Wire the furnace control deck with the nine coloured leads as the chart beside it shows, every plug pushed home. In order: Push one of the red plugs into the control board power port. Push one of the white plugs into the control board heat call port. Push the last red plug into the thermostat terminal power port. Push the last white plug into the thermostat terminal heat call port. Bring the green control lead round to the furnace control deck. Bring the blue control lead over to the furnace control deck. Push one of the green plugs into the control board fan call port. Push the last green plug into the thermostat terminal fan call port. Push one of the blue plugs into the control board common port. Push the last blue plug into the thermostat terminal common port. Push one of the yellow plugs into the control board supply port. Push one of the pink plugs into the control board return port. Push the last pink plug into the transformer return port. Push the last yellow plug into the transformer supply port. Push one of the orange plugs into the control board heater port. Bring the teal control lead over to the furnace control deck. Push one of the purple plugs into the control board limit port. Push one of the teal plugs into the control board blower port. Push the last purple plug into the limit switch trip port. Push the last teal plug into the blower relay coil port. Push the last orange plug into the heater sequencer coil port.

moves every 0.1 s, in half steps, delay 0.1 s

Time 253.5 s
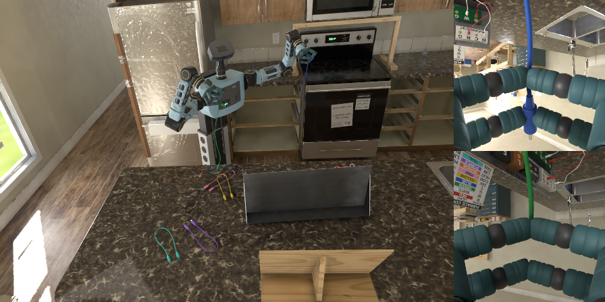C532 R480659618569558456554499584000t519496608i519506608m481504604r481495605e411696652 L614659742538558428589499546000t519504607i519494609m481491607r481510606e587693821

B504504500
Lt500488490 B505505500
B506506500
B506506500
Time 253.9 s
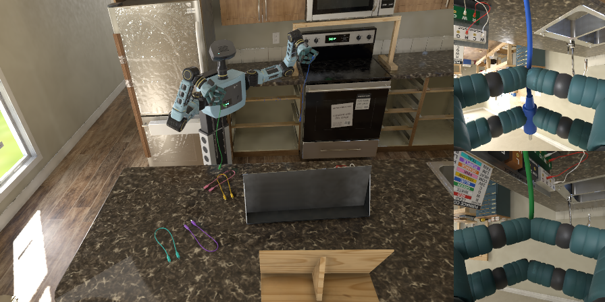C532 R483659618569558456554499584000t519496608i519506608m481504604r481495605e414696652 L617659741538558428589500546000t519504607i519494609m481491607r481510606e589693820

B507507500
B507507500
B507507500
B507507500
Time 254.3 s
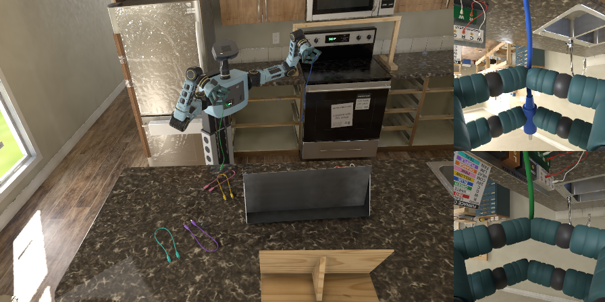C532 R487659618569558456554499584000t519496608i519506608m481504604r481495605e418696652 L621659741538558428589500546000t519504607i519494609m481491607r481510606e593693820

B507507500
B507506500
B506506500
B505505500
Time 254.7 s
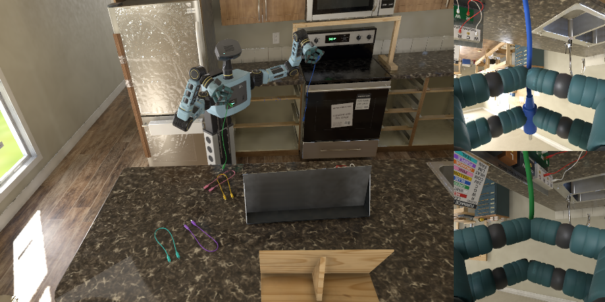C532 R492659618569558456554499584000t519496608i519506608m481504604r481495605e422696651 L625659741538558428589500546000t519504607i519494609m481491607r481510606e597693820

B504504500
B503503500
B502502500
hold
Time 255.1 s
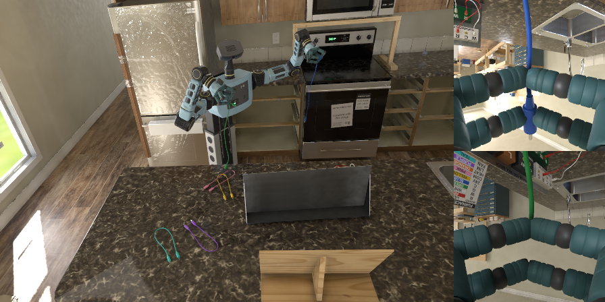C532 R494659618569558456554499584000t519496608i519506608m481504604r481495605e425696651 L628659741538558428589500546000t519504607i519494609m481491607r481510606e600693820

B501501500
B501501500
B502502500
B504503500
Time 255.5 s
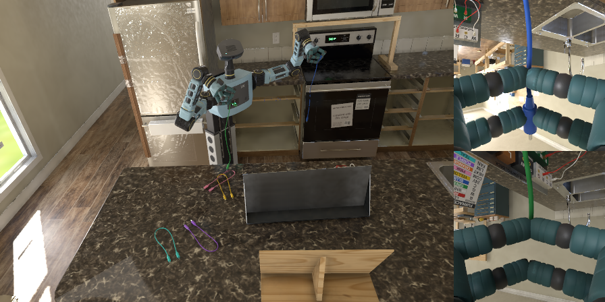C532 R494659617569558456554499584000t519496608i519506608m481504604r481495605e425696651 L628659741538558428589499546000t519504607i519494609m481491607r481510606e601693820

B505505500
B505506500
B506506499
B507506500
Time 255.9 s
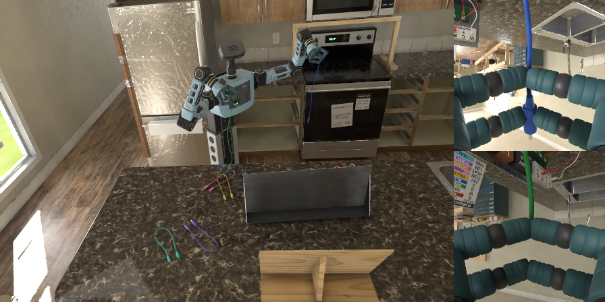C532 R498659617569558456554499584000t519496608i519506608m481504604r481495605e428696651 L631659740538558428589500546000t519504607i519494609m481491607r481510606e603693820

B507507500
B507507500
B507507500
B507507500
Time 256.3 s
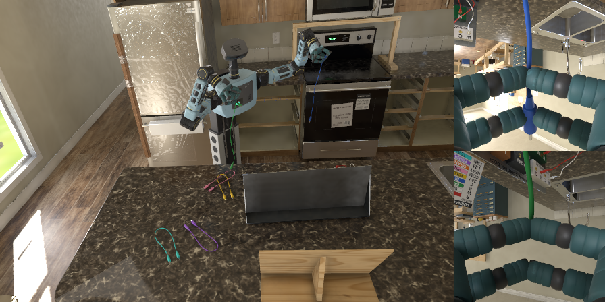C532 R502659617569558456554499584000t519496608i519506608m481504604r481495605e432696651 L635659740538558428589500546000t519504607i519494609m481491607r481510606e608693819

B507507500
B506506500
B505505500
B505504500
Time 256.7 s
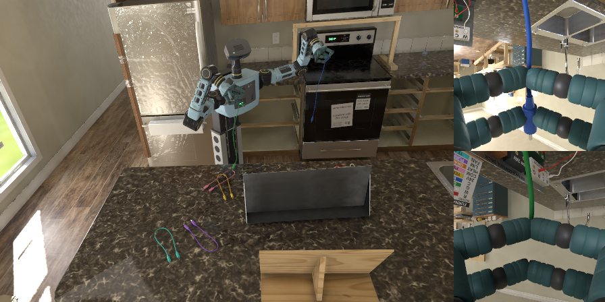C532 R506659617569558456554499584000t519496608i519506608m481504604r481495605e436696651 L640659740538558428589500546000t519504607i519494609m481491607r481510606e612693819

B504504500
B503503500
hold
hold
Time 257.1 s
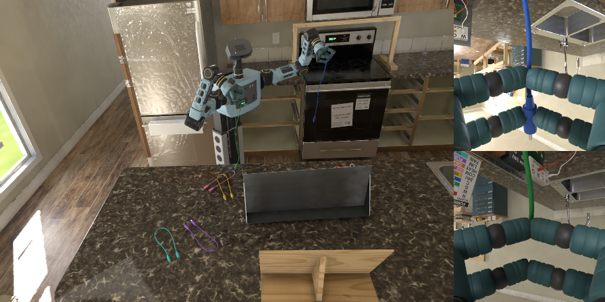C532 R508659617569558456554499584000t519496608i519506608m481504604r481495605e439696651 L642659740538558428589500546000t519504607i519494609m481491607r481510606e614693819

B501501500
B502502500
B503503500
B504504500
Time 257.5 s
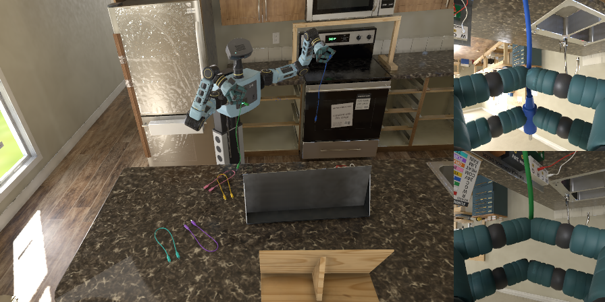C532 R508659617569558456554499584000t519496608i519506608m481504604r481495605e439696650 L642659740538558428589499546000t519504607i519494609m481491607r481510606e615693819

B505505500
B506506500
B507507499
B507507499
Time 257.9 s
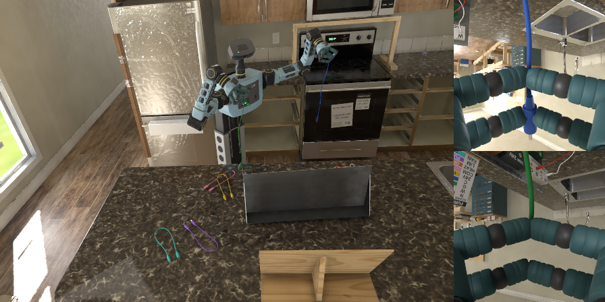C532 R512659616569558456554499584000t519496608i519506608m481504604r481495605e442696650 L646659740538558428589500546000t519504607i519494609m481491607r481510606e618693819

B507507500
B507507500
B507507500
B507506500
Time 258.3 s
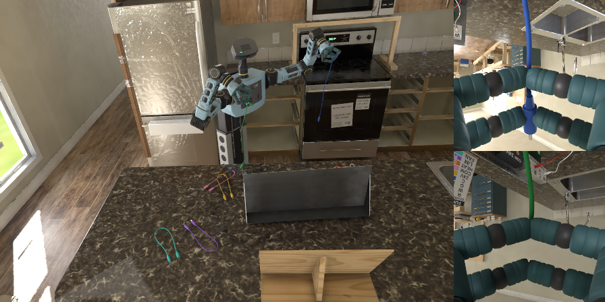C532 R516659616569558456555499584000t519496608i519506608m481504604r481495605e447696650 L650659739538558428589500546000t519504607i519494609m481491607r481510606e622693818

B506506500
B505505500
B505505500
B504504500
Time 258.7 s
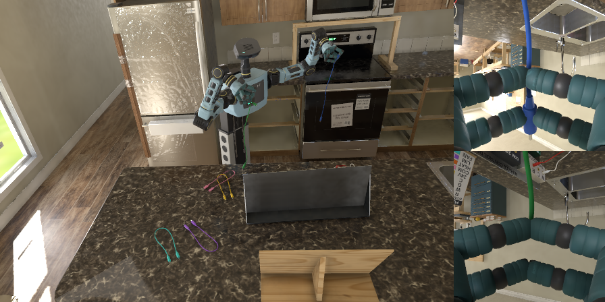C532 R520659616569558456555499584000t519496608i519506608m481504604r481495605e450696650 L654659739538558428589500546000t519504607i519494609m481491607r481510606e626693818

B502502500
B501501500
hold
Lr500482485 B501501500
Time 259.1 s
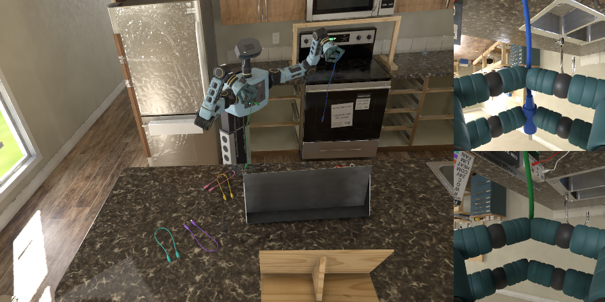C532 R521659616569558456555499584000t519496608i519506608m481504604r481495605e452696650 L655659739538558428589500546000t519504607i519494609m481491607r481510606e628693818

hold
B502502500
B503502500
B503503500
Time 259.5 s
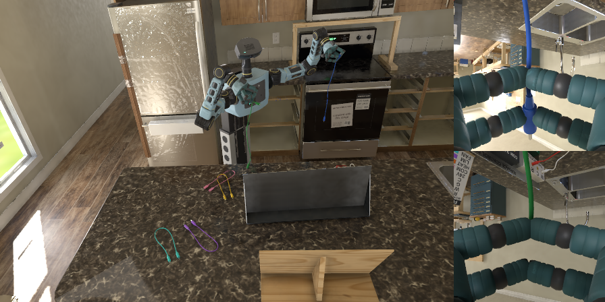C532 R522659616569558456555499584000t519496608i519506608m481504604r481495605e453696650 L656659739538558428589499546000t519504607i519494609m481490607r481510607e628693818

B504504500
B504505500
B505505500
Li500520479 B506505500
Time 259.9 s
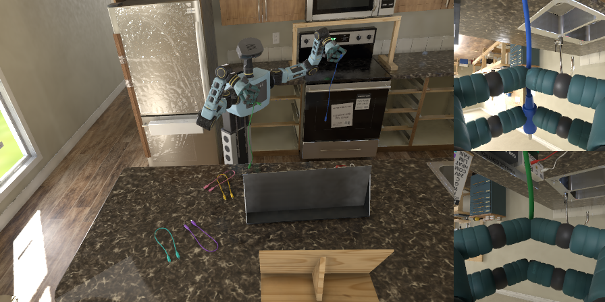C532 R524659616569558456555499584000t519496608i519506608m481504604r481495605e455696650 L658659739538558428589500546000t519504607i519494609m481490607r481510607e631693818

B506506500
B506506500
B507507500
B508508500
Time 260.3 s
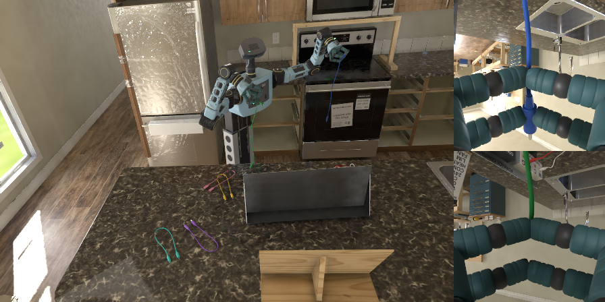C532 R528659615569558456555499584000t519496608i519506608m481504604r481495605e459696649 L662659738538558428589500546000t519504607i519494609m481490607r481510607e634693817

B508508500
B509508500
B509509500
B510509500
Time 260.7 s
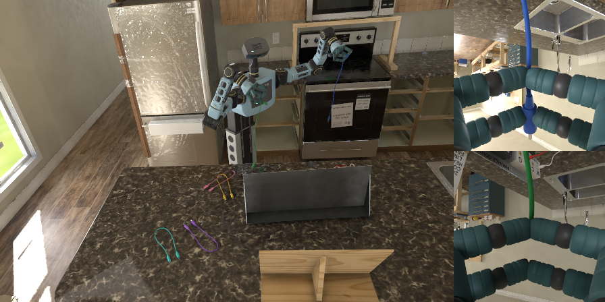C532 R533659615569558456555499584000t519496608i519506608m481504604r481495605e464696649 L667659738538558428589500546000t519504607i519494609m481490607r481510607e639693817

B510510500
B510510500
B510510499
B511511499
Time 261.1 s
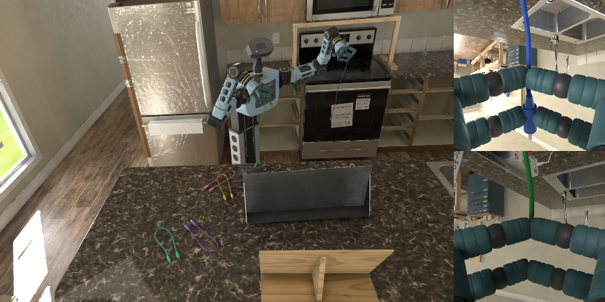C532 R539659615569558456555499584000t519496608i519506608m481504604r481495605e470696649 L673659738538558428589500546000t519504607i519494609m481490607r481510607e645693817

B512511500
B512511500
B512512500
B512512500
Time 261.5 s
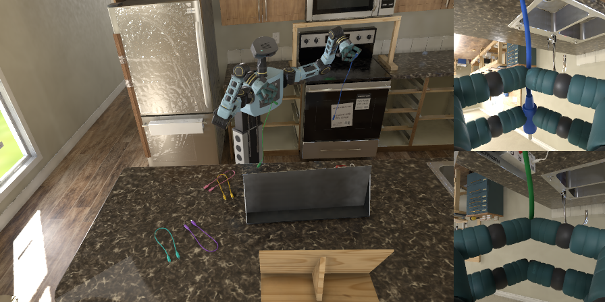C532 R546659614569558456555499584000t519496608i519506608m481504604r481495605e476696648 L680659737538558428589500546000t519504607i519494609m481490607r481510607e652693816

B512512500
B512512500
B512512500
B512512500
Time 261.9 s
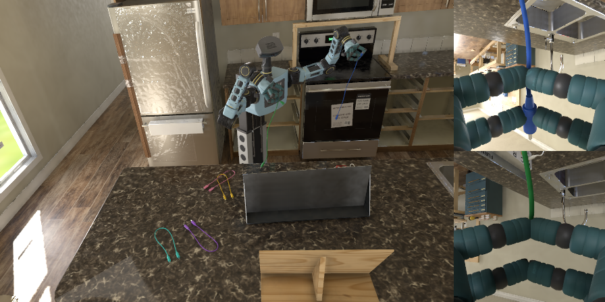C532 R553659614569558456555499584000t519496608i519506608m481504604r481495605e484696648 L688659737538558427589500546000t519504607i519494609m481490607r481510607e660693816

B513512500
B513512500
B513513500
B512513500
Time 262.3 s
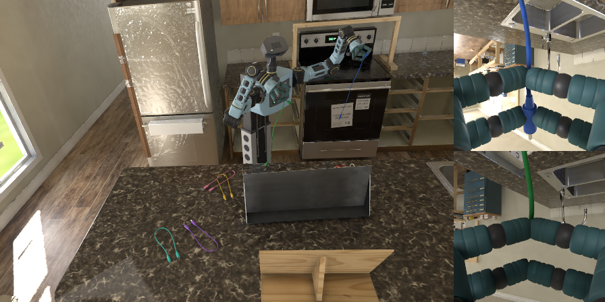C532 R561659613569558456555499584000t519496608i519506608m481504604r481495605e491696647 L696659736538558428589500546000t519504607i519494609m481490607r481510607e667693815

B512512500
B512512500
B512512499
B512511499
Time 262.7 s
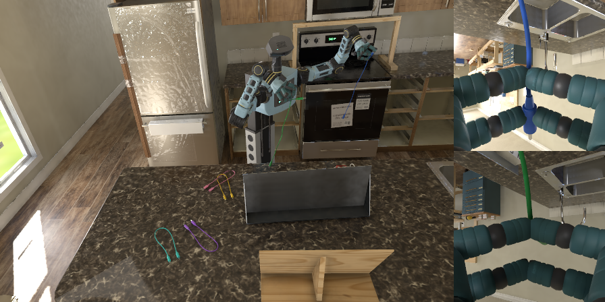C532 R569659613569558456555499584000t519496608i519506608m481504604r481495605e499696647 L703659736538558427589500546000t519504607i519494609m481490607r481510607e675693815

B512511500
B512511500
B511511500
B511511500
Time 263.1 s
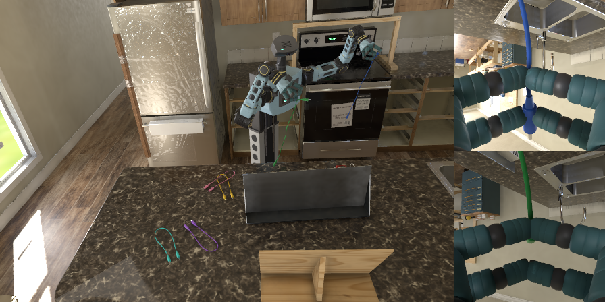C532 R576659612569558456555499584000t519496608i519506608m481504604r481495605e506696646 L710659735538558427589500546000t519504607i519494609m481490607r481510607e682693814

B511511500
B510510500
B509509500
B509509500
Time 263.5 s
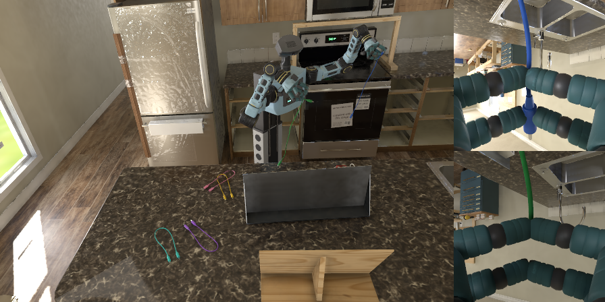C532 R582659612568558456555499584000t519496608i519506608m481504604r481495605e513696646 L717659735538558427589500546000t519504607i519494610m481490607r481510607e689693814

B509509500
B509508500
B508508500
B508508500
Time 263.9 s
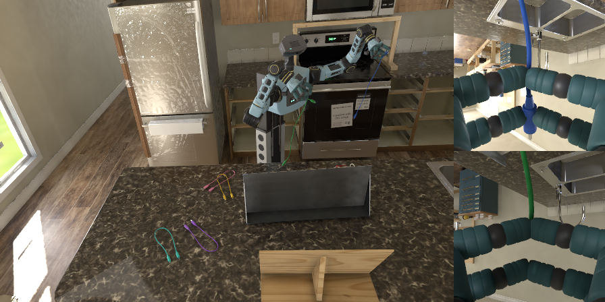C532 R588659611569558456555499584000t519496608i519506608m481504604r481495605e518696646 L722659734538558427589500546000t519504607i519494610m481490607r481510607e694693813

B507507500
B506506500
B506506500
B506505500
